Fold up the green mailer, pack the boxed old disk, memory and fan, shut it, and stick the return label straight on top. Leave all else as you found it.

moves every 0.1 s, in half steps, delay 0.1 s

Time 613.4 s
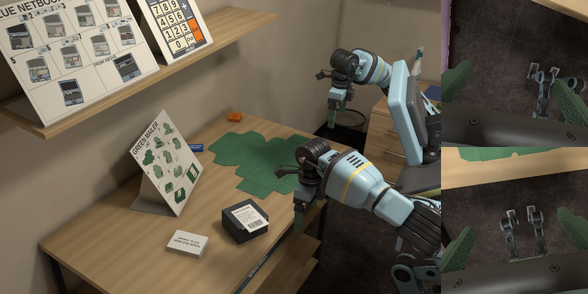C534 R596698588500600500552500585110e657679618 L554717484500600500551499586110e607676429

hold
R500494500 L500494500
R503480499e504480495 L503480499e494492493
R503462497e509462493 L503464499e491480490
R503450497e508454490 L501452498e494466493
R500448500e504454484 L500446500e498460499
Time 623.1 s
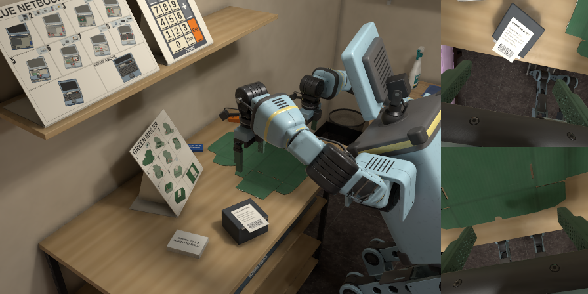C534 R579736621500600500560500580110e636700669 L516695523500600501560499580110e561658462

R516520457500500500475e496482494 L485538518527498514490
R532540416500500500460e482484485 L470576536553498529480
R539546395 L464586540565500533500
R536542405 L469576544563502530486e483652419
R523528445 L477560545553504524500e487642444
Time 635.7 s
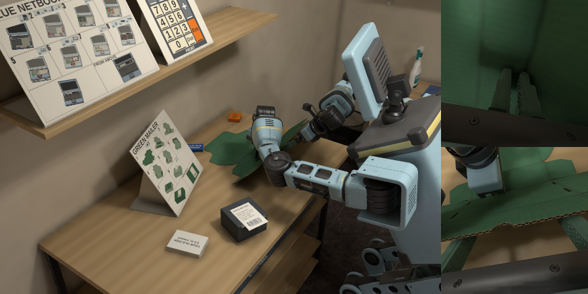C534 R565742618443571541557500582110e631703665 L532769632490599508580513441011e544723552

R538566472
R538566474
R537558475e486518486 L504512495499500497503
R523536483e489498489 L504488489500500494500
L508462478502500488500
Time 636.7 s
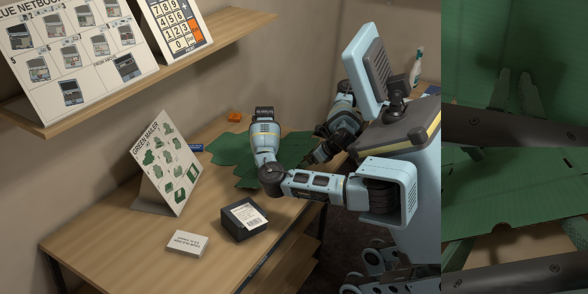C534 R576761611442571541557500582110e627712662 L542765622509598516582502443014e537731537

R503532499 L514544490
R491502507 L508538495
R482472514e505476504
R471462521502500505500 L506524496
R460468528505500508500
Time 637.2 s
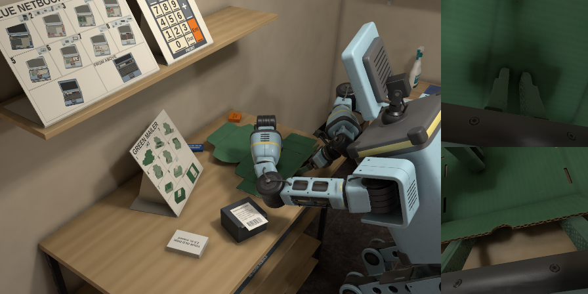C534 R575763612442571540557500582110e628711663 L544768620511598518582502443015e537733536

R453484534507502511500
R452498536508502512500
R457514535507502511500e502502501
R461524530505502508500
R469524525
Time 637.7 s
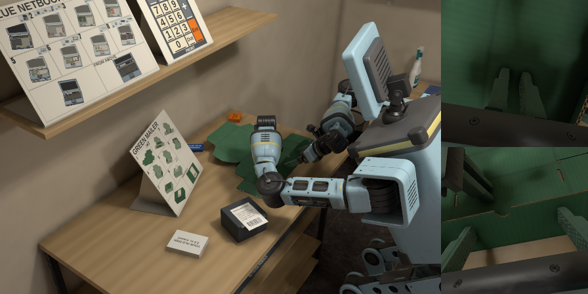C534 R564762619436563544557500582110e629711664 L544768620511598518582502443015e537733536

R503502499498500499500 L497502503500500500500
R508500495499500497500
hold
hold
hold
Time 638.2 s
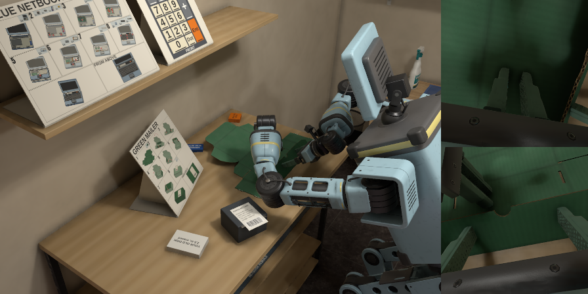C534 R564761619436563544556500583110e629711664 L543768620511598518582501443017e537733536

R507502498499502497500 L503514499
R512500496498502495500 L504524500499500497500
R495510507501502498500 L505526498
R475522521503502503500e497506497
R473528522503502503500
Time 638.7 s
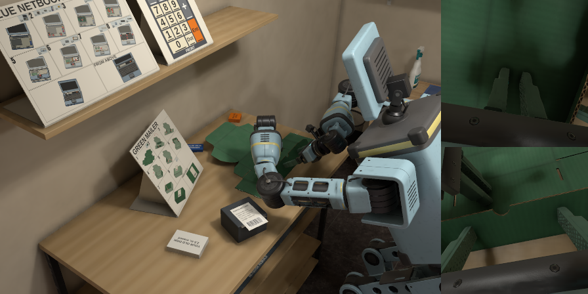C534 R564762619436563544557500582110e629712664 L544769620511598518582501443016e537734536

R478526519
R480526518
R480526518
hold
R486520514
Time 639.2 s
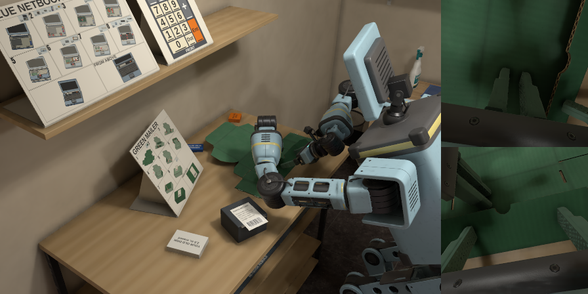C534 R563763620435562544557500582109e629712664 L544768620511598519582502443015e537734536

R515498499
R547470488500502500500e505482504
R562446504493498502500e537468531
R556434534487494506497e576462559 L503524499498500499500
R543438563482492508500e616470578 L503524499502500505500
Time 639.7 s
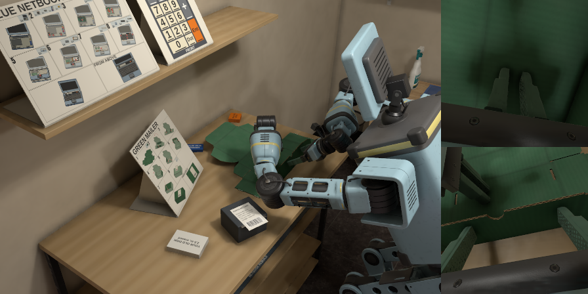C534 R572755620434563542556504583110e637707671 L544768620512598518582501443016e537734536

R524448578479490509490e639484578 L503522499507500511500
R497468588475488510500e640502559
R473490595475486510491e631520545
R459500598474486512500e611522529
R458502595474486512492e584516515
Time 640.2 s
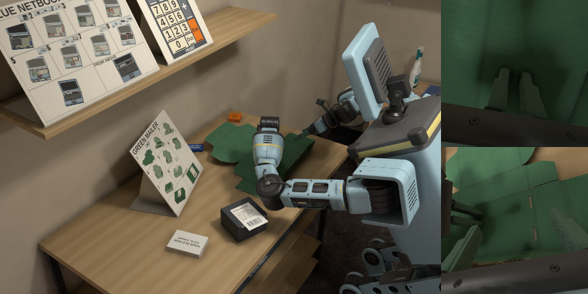C534 R573746643425563521546527585090e671708686 L544768620506597522582507443016e536734534

R457502597474488512500e567516510
R458504595474488512492e544508504
R455506592475486510500e521504501
R452506587475486510496e500510500
R444514575474488512500e473540498
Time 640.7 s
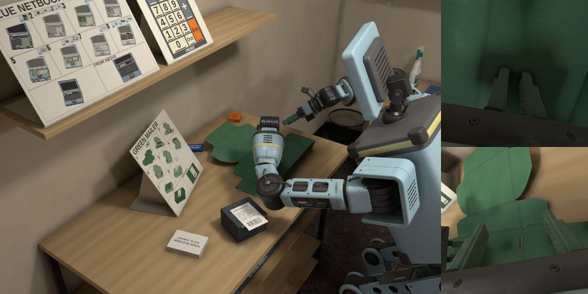C534 R561747668418558497532550580070e681710687 L544768620506597522582507443016e536734534

R428518567475490514500e453566493
R419532551477488511500e429580484
R413536538477488511500
R415538526479488509500
R426534519482490508500
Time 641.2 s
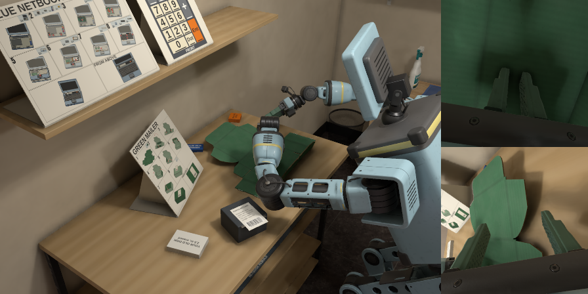C534 R541754683414546476518570569070e662729681 L544768620506597522582507443016e536734534

R432530517485492507500
R452522510490494505500
R478512500495498502500
hold
R498502499
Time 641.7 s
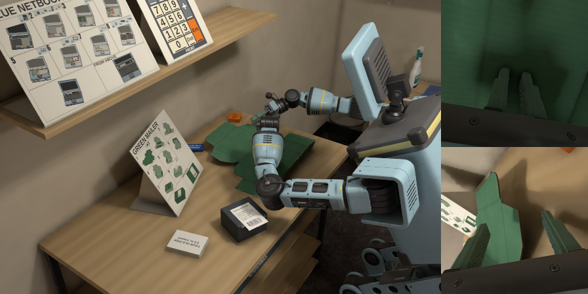C534 R530759686414539467511578562070e648735674 L544768620506597522582507443016e536734534

hold
hold
R490498486
R478496462500500500497
R474490450500496504500
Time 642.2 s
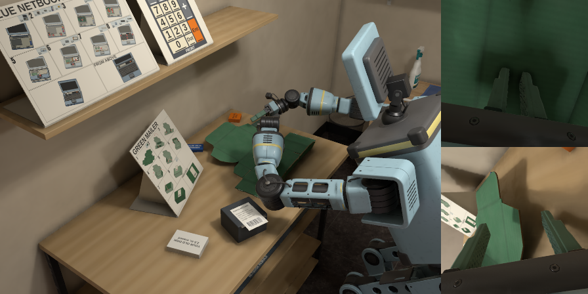C534 R528759683414539467511578562068e647735673 L544768620506597522582507443016e536734534

R480482450503492510496e497502497
R495472462506488517500e508508501
R509464471508482524495e513518500
R515462478507480528500e511524498
R516460480508478529496
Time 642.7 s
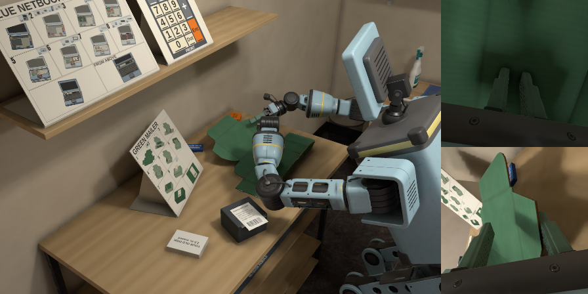C534 R527751673413528460493575566058e649738673 L544768620506597521582507443016e536734534

R518462481508476529500
R519466479507474526495
R517472477508474524500
R516472474510474525495
R519474473512474524500 L502522501500500500500
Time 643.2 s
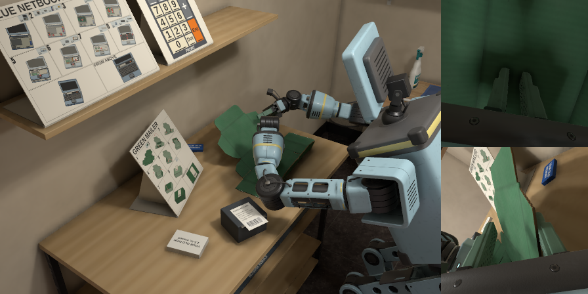C534 R532742667419510442460564566045e647742671 L544768620506597521582507443016e536734534

R521478472516476521496
R523480472520478520500
R524480471520478520494
R526482471523480519500
R526486469525482518495e509492510
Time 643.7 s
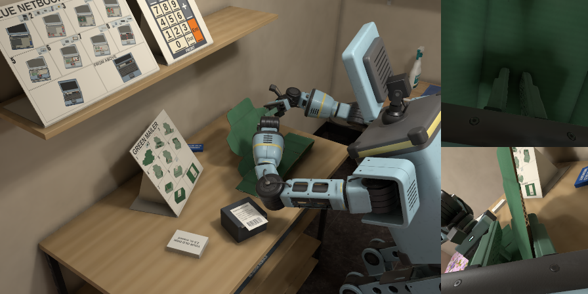C534 R539736659432506427435542563036e646741670 L544768620506597522582507443016e536734534

R526490471525484518500e513492511
R526492471527484519492
R525494473528486517500
R524498477528490517491
R522502481530492518500
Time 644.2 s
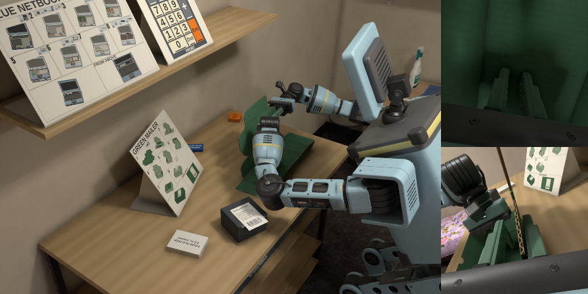C534 R546733651442515420421514560016e650740673 L544768620506597522582507443016e536734534

R520504482530494518485
R510504491522496515500
R496502500
R487502506 L502506501
R490502505 L507476498
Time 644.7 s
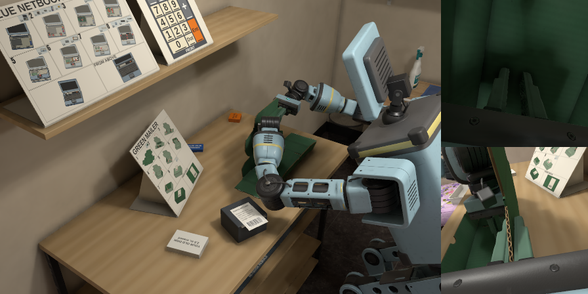C534 R549733649443522421418493557002e652740674 L544768620506598521582507443016e536734534

L508466496
L504476500
L500494500
hold
hold
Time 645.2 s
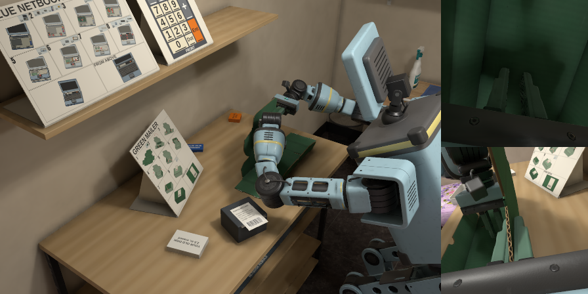C534 R548733649443522421418494557002e652740674 L545764619506598521582507443017e536732534

hold
hold
R497502501
hold
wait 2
B500498502
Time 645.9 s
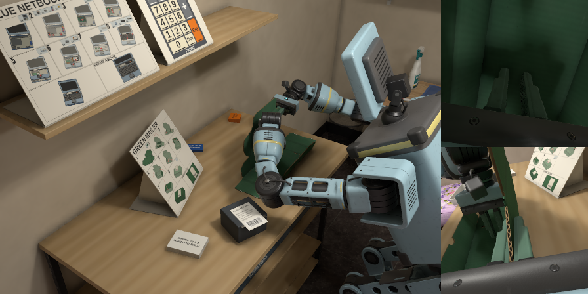C534 R548733649443522421418494557002e651740674 L545764619506597521582507443017e536732534

B500494506
B499489511
B499483517
B499478523
B499474527
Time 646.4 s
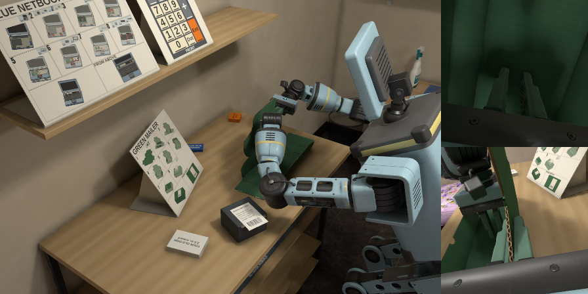C534 R547733649446522419416493554002e649740678 L546764618505597522585507447017e541732533

B498470531
B498467533
B499465536
B499465537
B499465537
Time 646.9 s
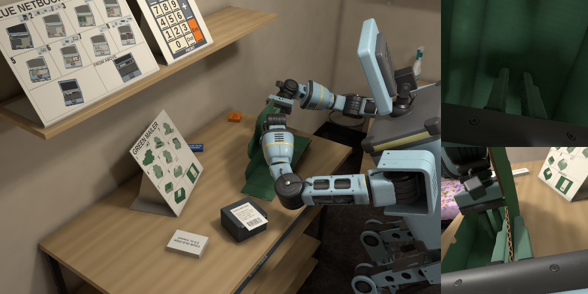C534 R545733647457522412410493542002e643740690 L548764617502597522591507458017e554732531

B498466535
B498466534
B499469532
B499473529
B499477524
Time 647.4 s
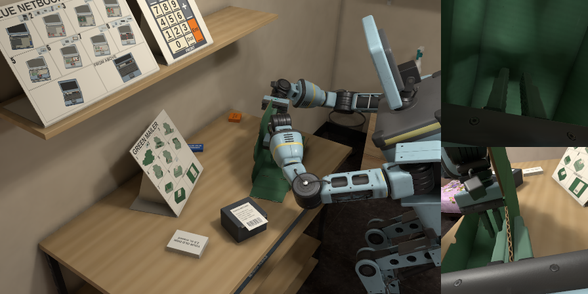C534 R543733645469522408405493531002e635740699 L550764615500598522595507470017e567732531

B499482518
B499487513
B500493508
hold
hold
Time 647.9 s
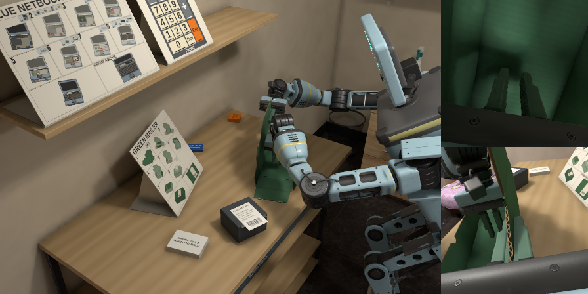C534 R543733644473522406404493526002e632740703 L550764615499598522596507474017e571732532

hold
hold
hold
R500500500500500500500 L507472464
L517446427
L523436410502500501500
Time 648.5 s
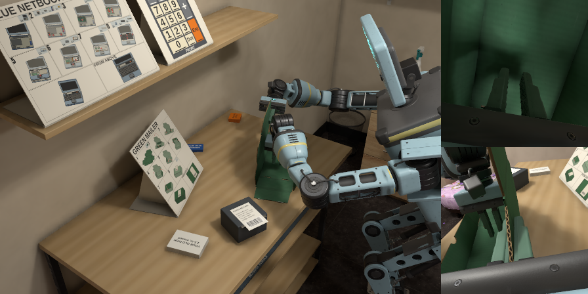C534 R543733644473521406404494526002e632740703 L551759610499597522596507474017e571731525

L529442411504500500516e502466409
L538460412511502500500e514472390
L548478411518504498523
L557488410522504498500
L557494417522504498500
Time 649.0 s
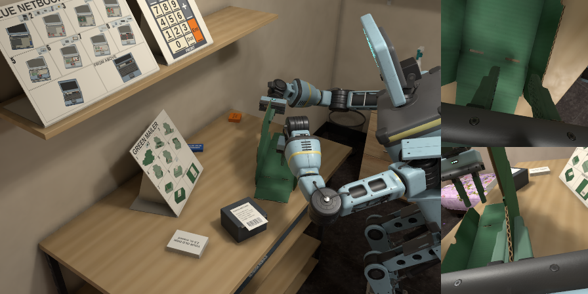C534 R543733644473522406404494527002e632740703 L562748586498595532596510474050e577728496

L539498448515502499500
L515500482
hold
hold
hold
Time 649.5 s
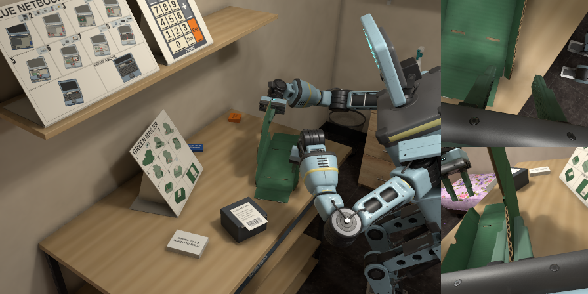C534 R543733644473521406404494527002e632740703 L568748577499591541596513474050e582729486

hold
L495524507
L491548512
L491558514
L486554514
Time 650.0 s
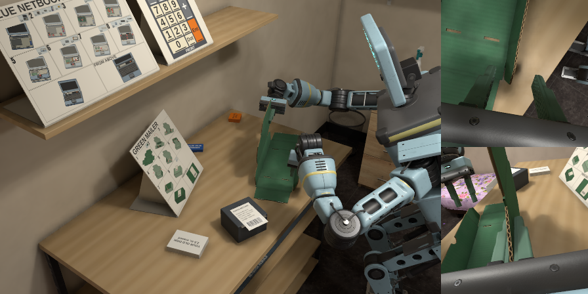C534 R543733644473522406404494527002e632740703 L567756579499591541596513474050e583733486

L462540516
L437522519
L431504530
L437490543500498500500
L456486560e468486563
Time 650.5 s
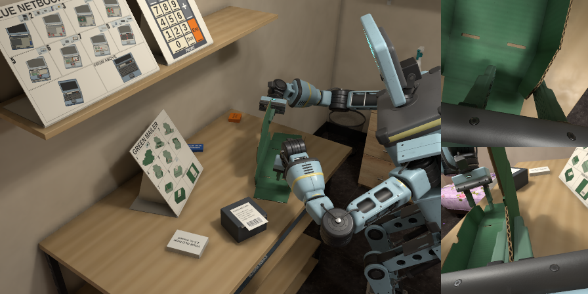C534 R543733644472522406404493527002e632740703 L552761586499592540596512474050e579736496

L477488573e471488566
L507492571
L528498556500500500505
L509508505
L476518450502500501513
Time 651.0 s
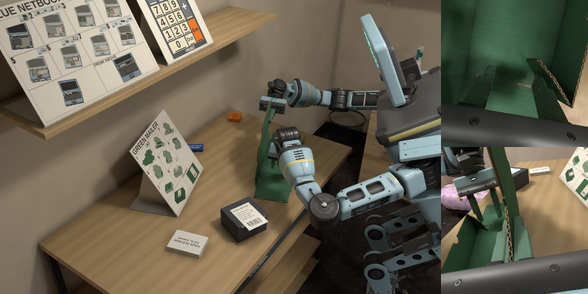C534 R543733644473522406404494526002e632740703 L552760599499592540596512474054e574735508

L459516421
L459508416500500500516
L457502422
L449498436500500500518
L434500471501500503500
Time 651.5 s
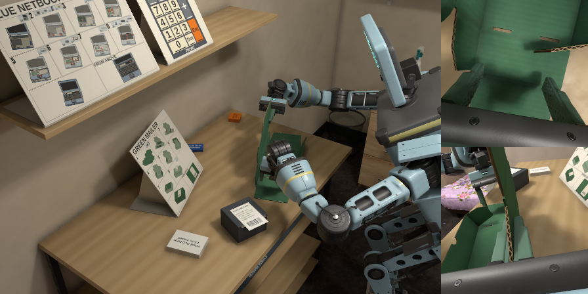C534 R543733644473522406404494526002e632740703 L540762579499591541596513474093e579734494

L430500510502500507506
L469504542501500509500
L516504553503500510500
L549502535509500510500e509510486
L562500512514502508486
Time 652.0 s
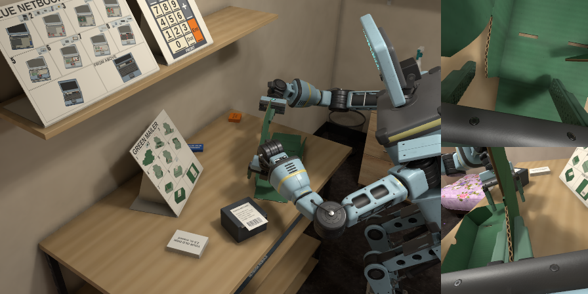C534 R543733644473521406404494526002e632740703 L537763586492589544595521475099e578735498

L567498508521504506500
L566496523525506503479
L552496543522506500500
L535496560515506493516
L518498566506502485500
